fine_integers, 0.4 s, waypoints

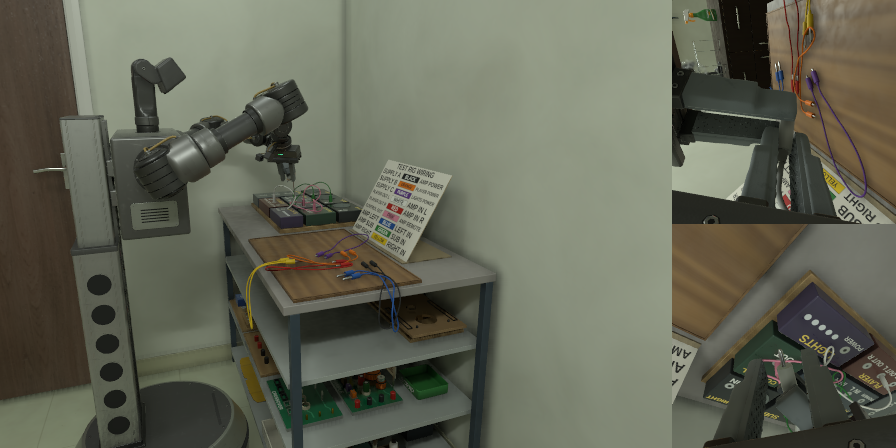R 499 127 225, 23 33 -92, -82 58 0, 28. L 512 151 229, -2 -90 -43, 28 40 -87, 11. Base. Camera 39 -1516 501, 35 90 -26, 93 -36 0
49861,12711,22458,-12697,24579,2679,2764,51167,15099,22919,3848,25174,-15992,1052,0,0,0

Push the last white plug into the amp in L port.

49570,11966,23858,-12775,24515,2693,2764,51791,16144,23519,3855,25233,-15901,28,-1,-1,-4
